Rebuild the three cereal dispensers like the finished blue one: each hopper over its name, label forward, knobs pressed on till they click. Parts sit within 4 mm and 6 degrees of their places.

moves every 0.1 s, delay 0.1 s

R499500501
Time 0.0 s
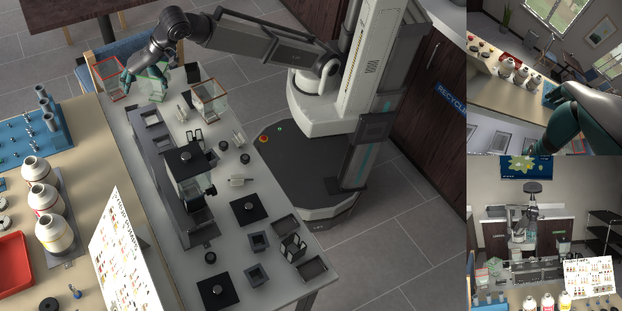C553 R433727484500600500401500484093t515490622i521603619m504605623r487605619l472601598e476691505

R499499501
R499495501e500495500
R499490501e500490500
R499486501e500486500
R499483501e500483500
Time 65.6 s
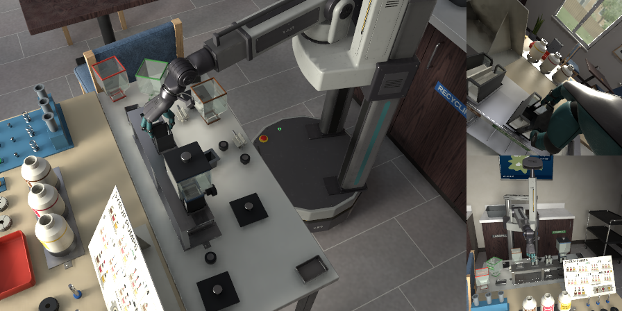C553 R437781489502600502410503456052t515515622i523582623m506582623r492528564l483531556e479727517

Rt501525494m500486497
Rt501524494i499490500
Rt501525494i499489500
Rt501520496i499491500m500489498
Rt500507499i500497500m500496499r500500499
Rt500499500i501500500m500501500r500500499
Ri500501500r499500500
Ri500501500m500501500r499500500
Rt500499500i500501500m500501500r500500499
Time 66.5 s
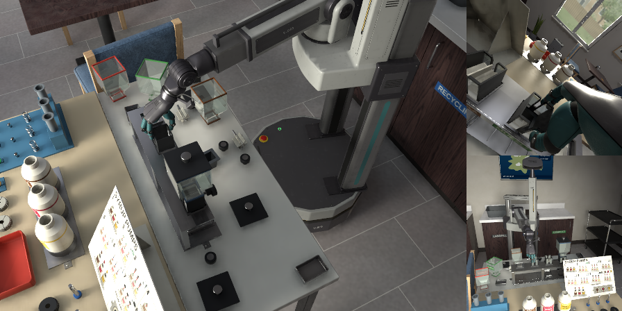C553 R437781489502600502410503456057t516512622i524585623m507584623r492528565l483531557e479728517

Rt500498500i500503500m500503500r501500500
Rt500497500i500503500
Rr500500501l500500501
Rt500498500i500499500m499500500r499501505l500499505
Rm500499500l499500509
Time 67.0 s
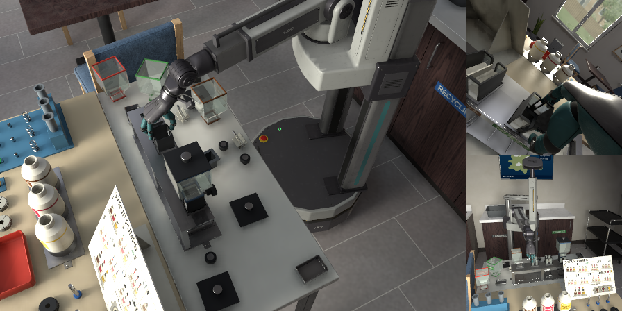C553 R437781489502600502410503456062t515509622i524587623m506587623r492529567l483531558e479728517

Rl500500506
Rr499502505l500500505
R499499501t500498500i500502500m500502500r499502505l501500505
R499494501m500503500r500501503
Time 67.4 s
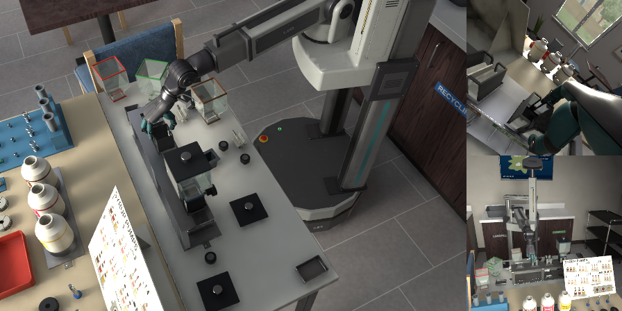C553 R437781489502600502410503456063t515508622i524587623m507586623r491531574l482530566e479727517

R499488501r500501503l500501502
R500483501r500500502l500501502
R500481501t500502500m500498500r500500502l500502503
R502480502500500498500t500506500i500497500m500494500
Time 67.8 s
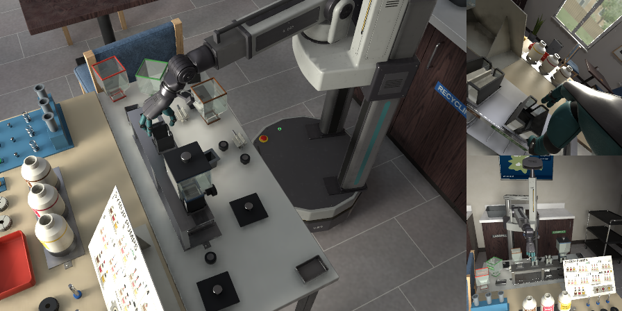C553 R437776489502600502410502456066t515507622i524588623m507588623r491531577l482531569e480724518

R505479503501501497500t500509500i500493500m500491500
R510480506501502496500t500510500i500491500m500490500
R515480509501503495500t500508500i500490500m500489500
R518483511501503494500i500490500m500489500
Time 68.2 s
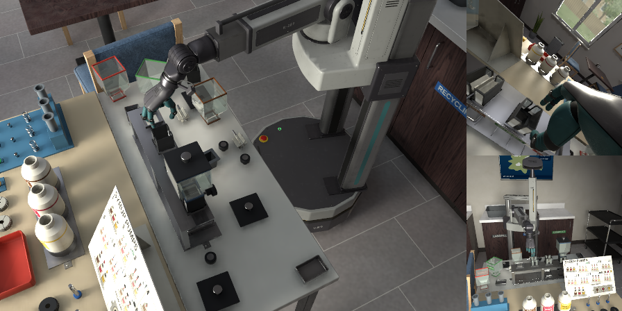C553 R442766491507600503410508458044t515518622i524578623m507576623r492531578l482532570e482714519

R519486511500502494500t500504500i500490500m500489500
R517491510500502495500t500505500i500490500m500489500
R514495508501502496500t500506500m500495500
R508498505t500508500i500493499m500496500
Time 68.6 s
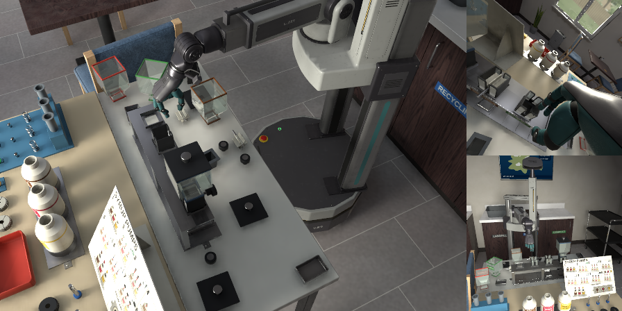C553 R450762495514599503409514461026t516524622i524566623m507563623r492531578l482532570e487709522

R502499502t499509500i500495499
Rt499505500
Rt500505500
Rt501509497i499497500m499495499r500500498l500500499 B499499500
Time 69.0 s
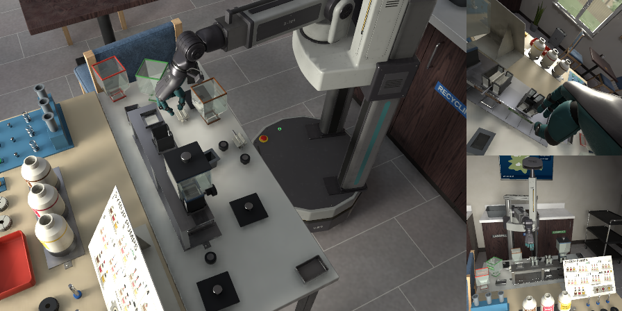C553 R451761495515599503409515461015t515531622i524562622m507561623r492531578l482532570e487709522

Rt500503499i500500501m500499500r500500499l500500501 B494493500
Rt501507498i499499500m500497499l501500500 B484484500
Rt499497501i500501500m500502500l500500501 B476476500
B473472500
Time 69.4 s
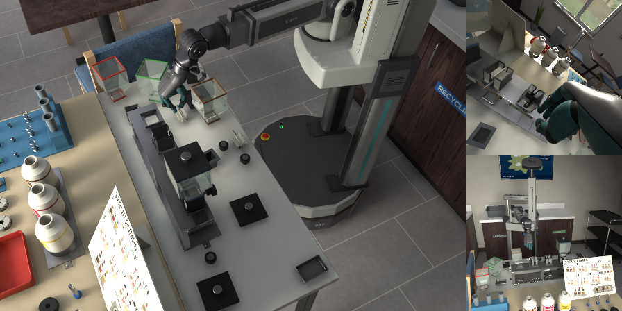C553 R454762500515599503409515461006t516538621i523561622m506559622r492531578l482532570e490709526

Rt499496501m500502501 B477476500
B485485500
hold
hold
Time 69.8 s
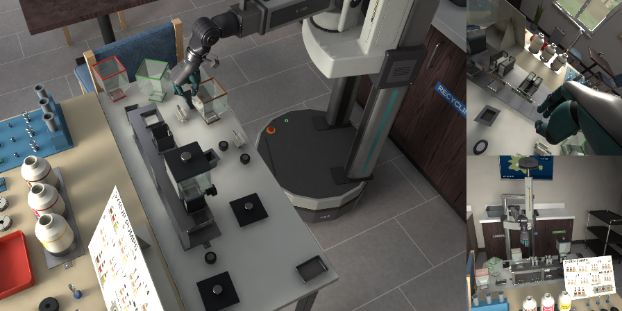C553 R461761511515599503409515461012t515534622i523561622m506561623r492531578l481532570e497709536

hold
hold
hold
hold
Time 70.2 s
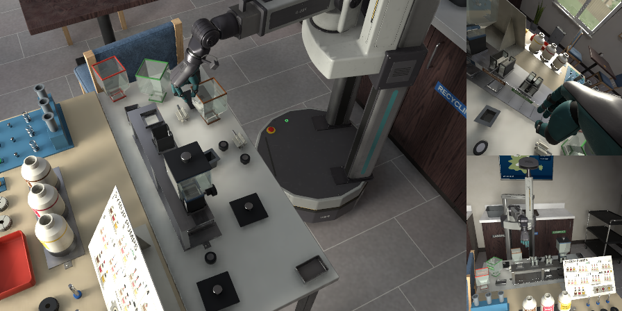C553 R461761510515599503409515461012t515534622i523561622m506561623r492531578l481532570e498709537

hold
R507511501501499498500
R517524502502498496500
R526535502503498494500
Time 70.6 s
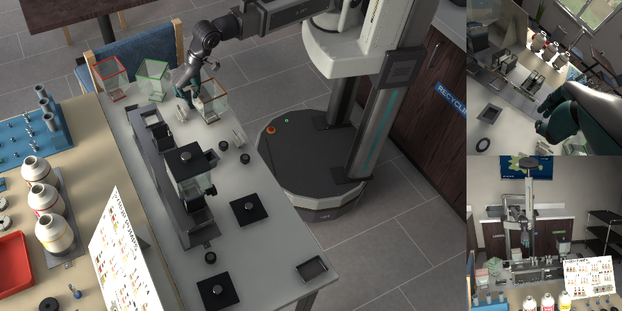C553 R465766510518598505410518460012t515534622i523561622m506561623r492531578l481532570e500713537

R532542502504498493500
R535546502505497492500
R537546502505497491500
R537545501505497490500
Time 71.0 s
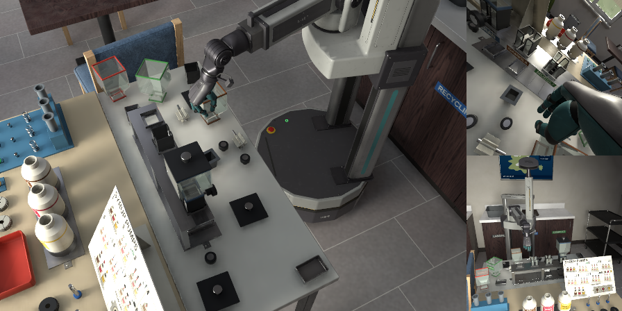C553 R480786511528595513414531459012t515534622i523561622m506561623r492531578l481532570e508726535

R537546501505497490500
R535545502505497490500
R532542502505498491500
R522535501504499493500
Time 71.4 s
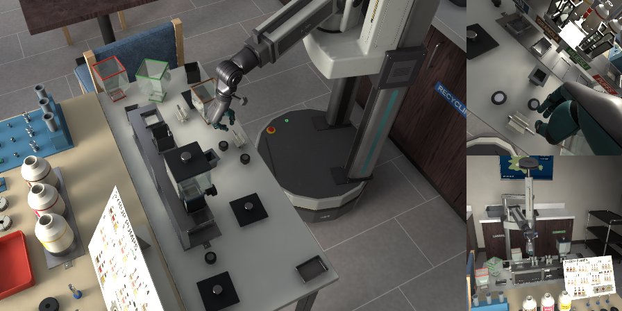C553 R497805512540589521421546458012t515534622i523561622m506561623r492531578l481532570e514741532

R512528501503499495500
R505515501
R501505501
hold
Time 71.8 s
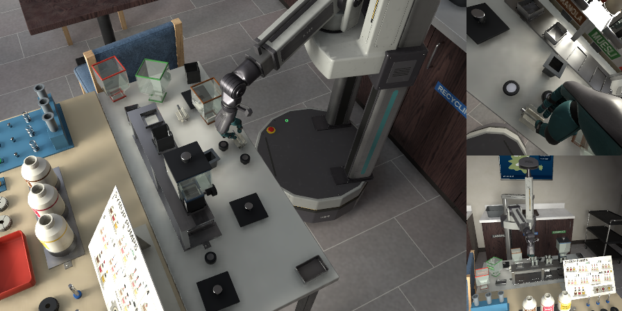C553 R500812512544587524424550459012t515534622i523561622m506561623r492531578l481532570e515747531

hold
R499506500t500502500i500501500m500498500
R499513500i500498500
R499516501500500499500m500499500
R499514501
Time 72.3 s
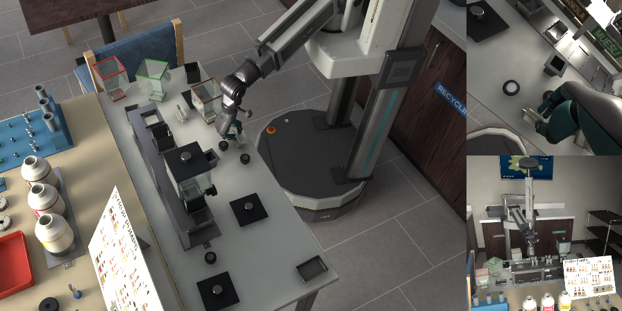C553 R500816512544586524424550459009t515535622i523561622m506559623r492531578l481532570e514751531

Rt500503499i500501500m500498499l501500500
R499502501t500500501i500499500m500500499
Rt500500501m500498500
Rt500503501i500496499m500496501
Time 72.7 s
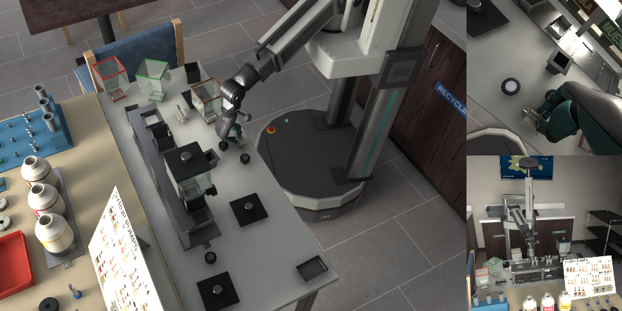C553 R500819512545586524424551459007t515536622i523559622m506558622r492531578l482532570e514753531

Rt500505500i500496499
Rt500506499m500495500
Rt500503499i500498499
Rt500500499i500498499m500499499
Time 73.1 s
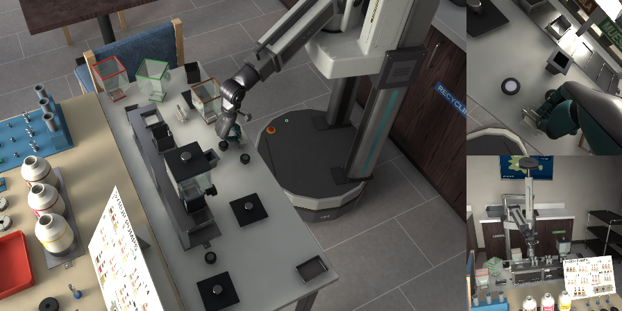C553 R500819512545586524424551459000t515540623i524556621m506554624r492531578l482532570e514753531

Rt500504498i500501500m500497498
Rt501513495i499498500m499493497r500499497l501500498
Rt502520491i498494498m499490495r500499496l501499496
R499498500500501500500t503521490i498491497m499489494r500499496l502499496
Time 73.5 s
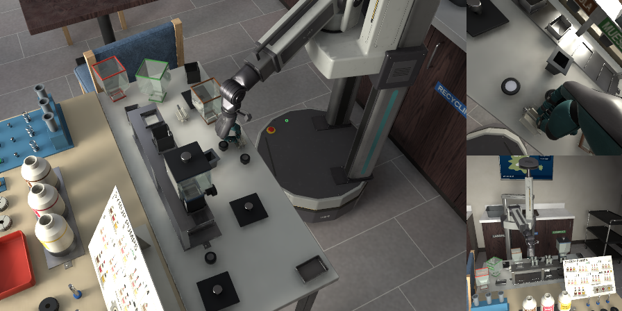C553 R500819512545586524424551459000t515541622i523556621m506554623r492531576l482532569e514753531

R497488500500504501500t503519491m499488494r500499496l502499496
R493477499501507501500t502519491i499491497r500499496l502500496
R484467497503513502500m499489495r500499496l501499496
R475461494504519504500r500499496l501499496
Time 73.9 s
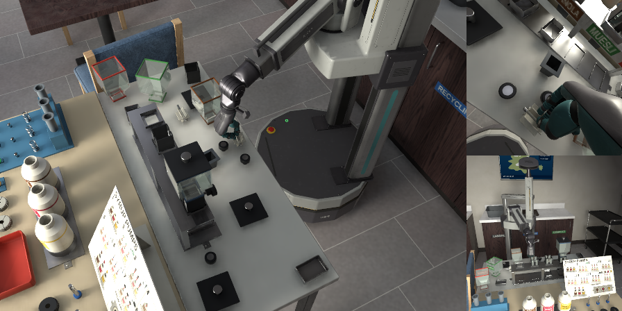C553 R497810511545587520419550469000t515542621i523555621m506553623r492530571l484531562e513745529

R470458491503522506500r500499496l500500497
R468457490503523507500r500499496
R467458489503524507500m498489494r500499496l500501498
R467459489503524508500
